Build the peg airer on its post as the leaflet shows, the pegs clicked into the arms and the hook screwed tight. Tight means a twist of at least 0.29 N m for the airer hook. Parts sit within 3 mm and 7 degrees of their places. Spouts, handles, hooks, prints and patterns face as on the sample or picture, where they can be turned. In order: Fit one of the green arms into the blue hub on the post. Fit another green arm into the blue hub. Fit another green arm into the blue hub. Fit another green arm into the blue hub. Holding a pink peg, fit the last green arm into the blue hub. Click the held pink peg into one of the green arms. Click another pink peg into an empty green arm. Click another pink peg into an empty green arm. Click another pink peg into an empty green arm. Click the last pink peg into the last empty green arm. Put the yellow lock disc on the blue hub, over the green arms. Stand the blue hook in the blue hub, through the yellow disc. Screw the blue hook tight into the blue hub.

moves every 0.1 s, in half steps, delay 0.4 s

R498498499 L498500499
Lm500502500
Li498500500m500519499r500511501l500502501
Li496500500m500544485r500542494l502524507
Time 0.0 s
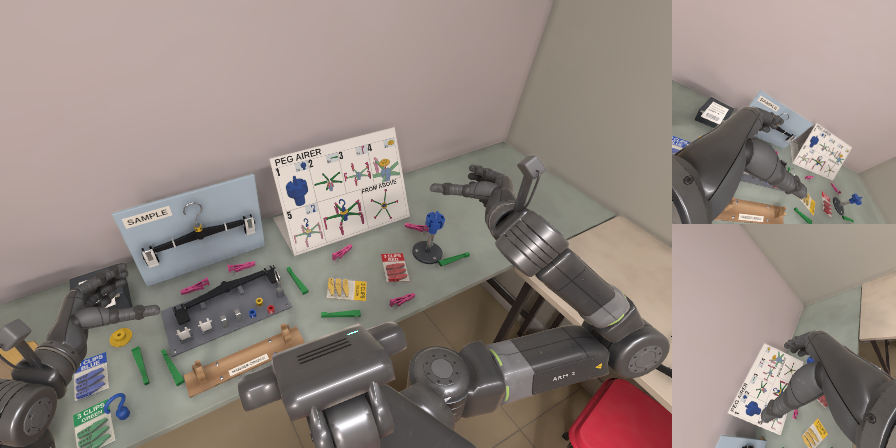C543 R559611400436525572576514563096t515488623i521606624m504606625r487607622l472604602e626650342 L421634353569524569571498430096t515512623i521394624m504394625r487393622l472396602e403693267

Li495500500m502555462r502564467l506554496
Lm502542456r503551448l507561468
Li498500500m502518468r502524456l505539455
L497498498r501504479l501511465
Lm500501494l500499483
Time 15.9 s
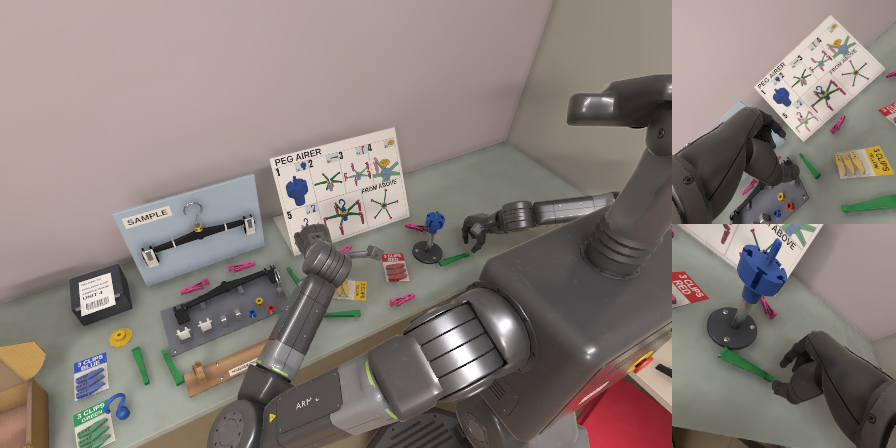C543 R605714459500600500465500594012t515528625i515566625m506544575r490540566l479539560e689643424 L495675412493594533521534408032t515485625i515421625m506456574r490460566l479461559e473660304

R498522499
R500518500
R500514500
hold
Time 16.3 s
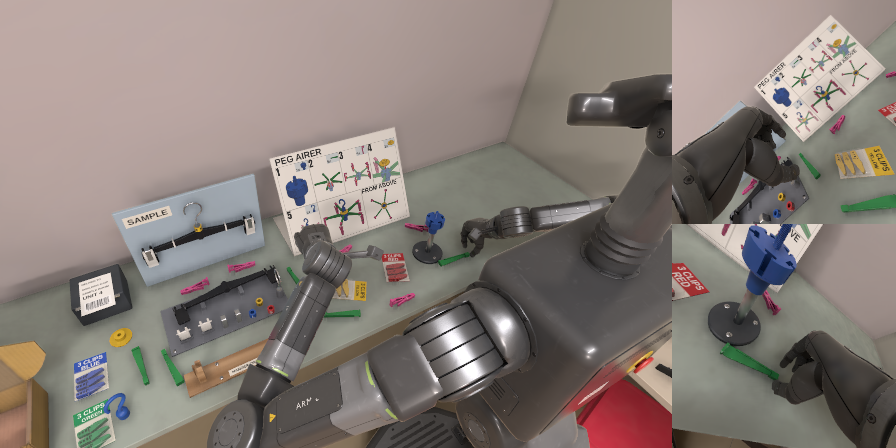C543 R605719459501600500466500594012t515528625i515566625m506544575r490540566l479539560e688645424 L495675412493594533521534408032t515485625i515421625m506456574r490460566l479461559e473660304

hold
Rt501504500i500498500
Rt501506500i500495500
hold
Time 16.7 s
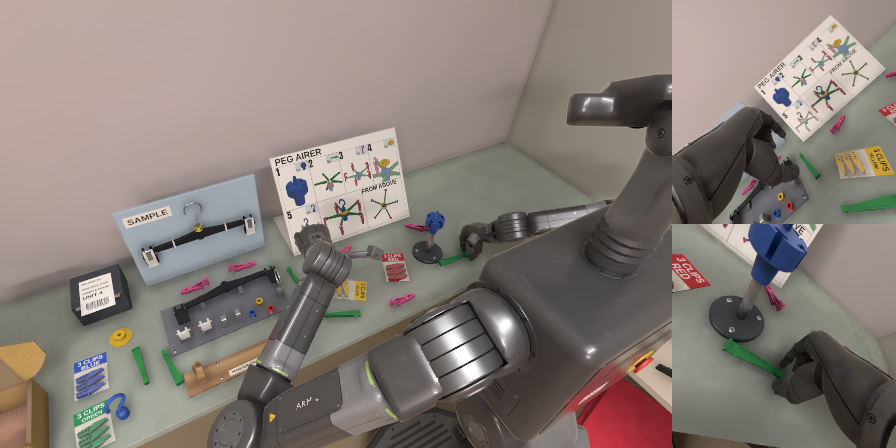C543 R605722458500600500466500594012t514528625i515565625m506544575r490540566l479539560e687647424 L495675412493594533521534408032t515485625i515421625m506456574r490460566l479461559e473660304

R500504500t501507499i500495500
Rt501508499i501495500
Ri501495500
Rt500505500i500495500
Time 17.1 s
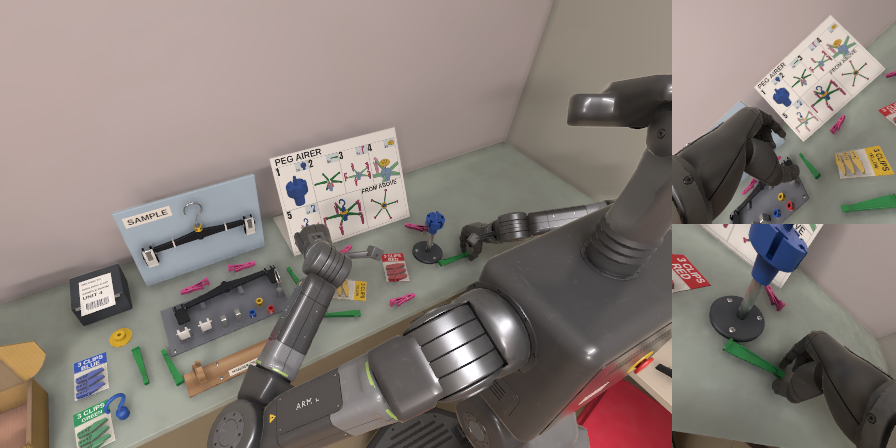C543 R605722458500600500466500594009t514529625i515563625m506543575r490540566l479539560e687647424 L495675412493594533521534408032t515485625i515421625m506456574r490460566l479461559e473660304

Rt500502499i500497499
Rt501508497i501492497m500500498r500500499l500500499
Rt501514495i502487495m500500497r500500497l501500497
Rt502515495i503485494
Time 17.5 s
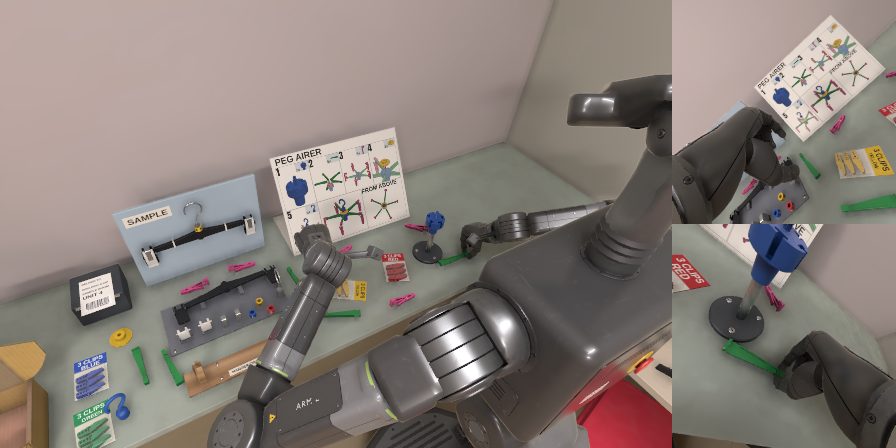C543 R605722459500600500466500594000t515535625i516558626m506543575r490540566l479539560e687647424 L495675412493594533521534408032t515485625i515421625m506456574r490460566l479461559e473660304

Ri503484494m500500497r500500497l501501497
Rm500500497r500500497l501500498
R502502497m500500497r500500497l500500498
R499498497t502515495m500500497r500500497l500500498
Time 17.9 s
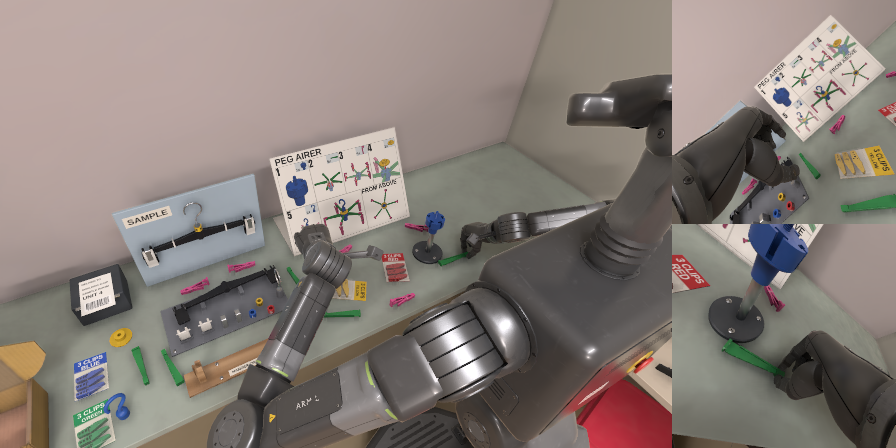C543 R605722459500600501466499594000t515537624i516557625m506544573r490540564l479539558e687647424 L495675412493594533521534408032t515485625i515421625m506456574r490460566l479461559e473660304

R499494497
R501486498m500500497r500501497l500501498
R500478500
R500472500m500500497l500501498
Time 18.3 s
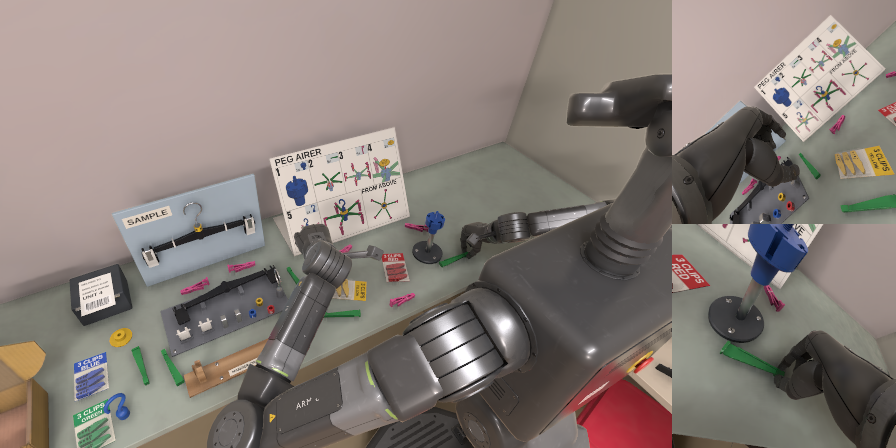C543 R605723459500600501466500594000t515537624i517557625m506544569r490540561l479540555e687647424 L495675412493594533521534408032t515485625i515421625m506456574r490460566l479461559e473660304

R500472500m500500497r499501498
R500474500
R500482500
R500490500m500501499r500502499l500501499
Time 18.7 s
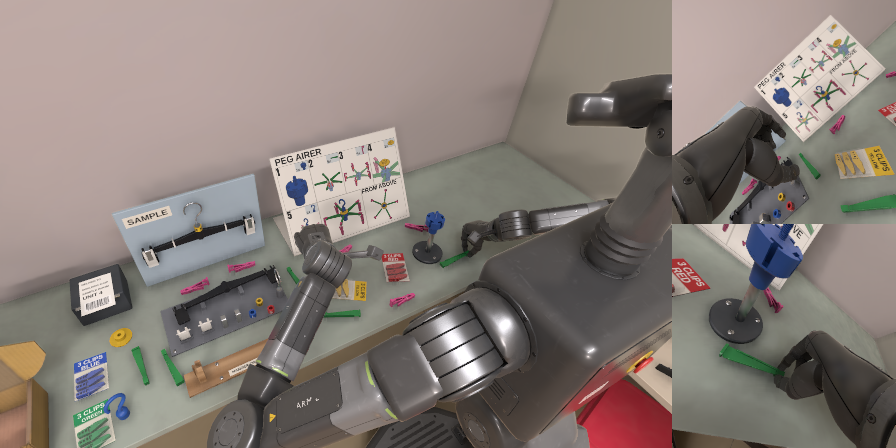C543 R605720458500600500466500594000t515537624i517556625m506544566r491541558l479541553e688646424 L495675412493594533521534408032t515485625i515421625m506456574r490460566l479461559e473660304

hold
hold
hold
R498480496503498506500 L500494500499508497500t500493500i500506500
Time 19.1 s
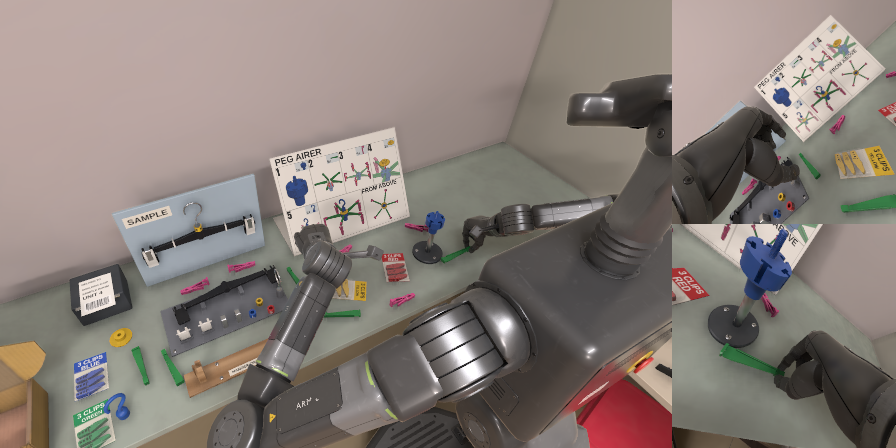C543 R605716458500600500466500594000t515537624i517556625m506544564r490541556l478541552e689644424 L495675412493594533521534408032t515485625i515421625m506456574r490460566l479461559e473660304

R494458494508494514500 L502488501500518493500t500488500i500511500
R485436487510488522500 L505480503501528491500t500487500i500512500
R471426478513484526500 L512476507500534488500t500495499i500505499
R456422472513482529500e521472491 L519470511499538486500t502482495i502518495m500500498r500499498l500500499
R445424471511482529500e511480497 L526468515499540486500t500497500i500503500m500500501r500500501l501500500
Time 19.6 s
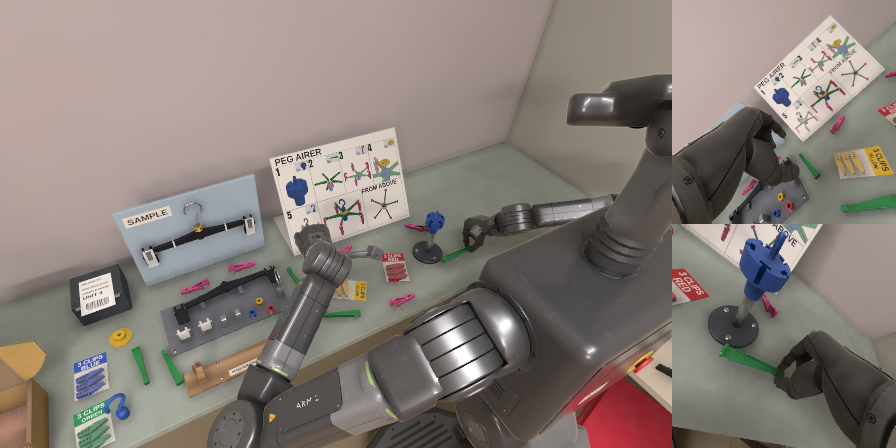C543 R605715458500600500466500594000t515537624i517556625m506545563r490543556l478542551e689644424 L495675412493594533521534408032t515485625i515421625m506456574r490460566l479461559e472660304

R438430471509482528500e503490502 L533466519499540486500t501487497i501513497m500500499r500500499l500500499
R435434472509480528500 L540464523499540486500t499506502i499494502m500500501r500500501l500500501
R432436474509478528500 L546462524499538486500
R430438478506478529500 L550462525501538487500i499493502
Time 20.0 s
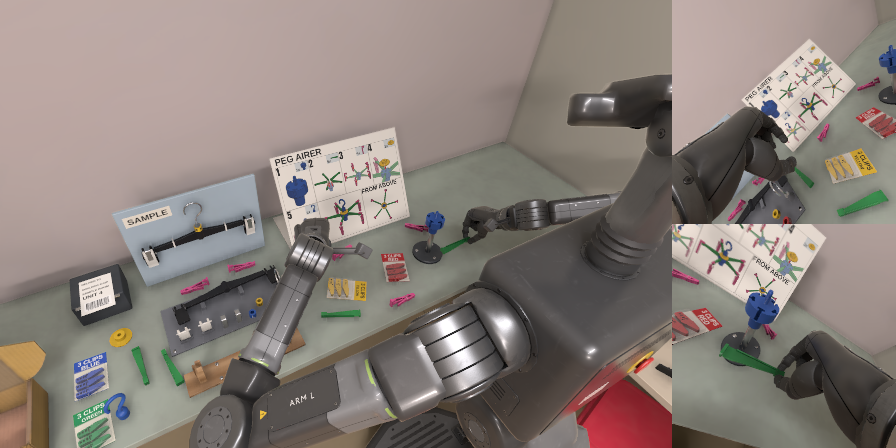C543 R601703456485599507459488590000t515537624i517556625m506545563r490543556l478542551e695638421 L497672413505594533505533406014t515473624i515433625m506456574r490460566l479461559e468652303

R429442482506478529500 L554462527501540487500
R431444488506478529500 L557462529499540486500
R432446493505476528500t503515495i502485494 L559462530499540486500
R437448498505474528500 L559466530499538486500
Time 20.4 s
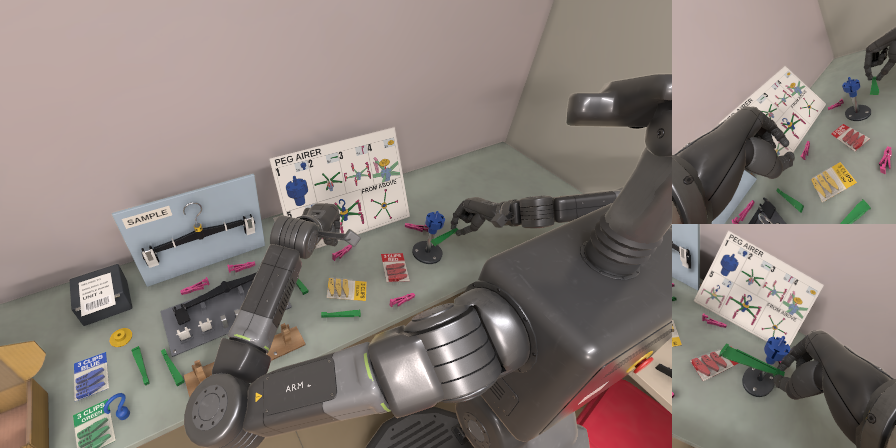C543 R586688449463593510451472582000t515537624i517556625m506545563r490543556l478542551e694638422 L505664418524593528480533408005t515468624i516438625m506456574r490460566l478461559e466650311

R442452501505472528500 L559466530501538487500
R449456505505472528500 L558468527501538487500
R456460509502472529500 L559470525498538487500
R461466512500472528500 L558472524498538487500
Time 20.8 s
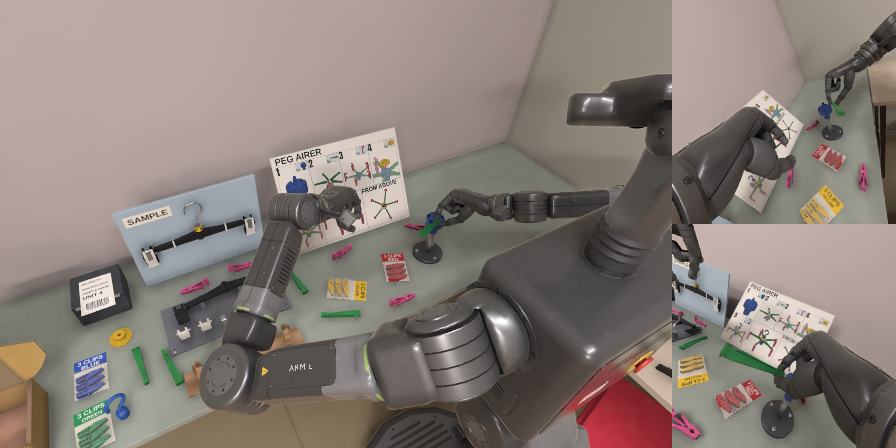C543 R572677446445583506445459573000t515537624i517556625m506545563r490543556l478542551e691641424 L517657423539590519460536416009t515471624i515436625m506456574r490460566l478461560e468652325

R465470512501472526500 L555474525499538486500
R471474513501470526500 L551480523501538487500
R480480511501470526500 L547484518501538487500
R487484511499470525500 L543488513499538486500
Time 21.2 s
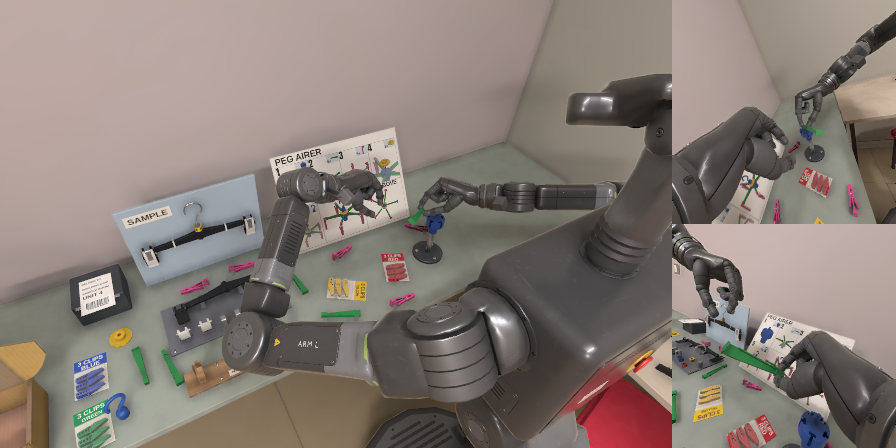C543 R561668447430572496441447561000t516537624i516556625m506545563r490543556l478542551e686642427 L528651429551586507443540428009t515471624i515436625m506456574r490460566l478461560e473654342

R492490507500474521500 L536492509499540486500
R496494502500478516500 L531498506500538488500
R498498499501488510500 L521502503499532490500
L514502499500524493500
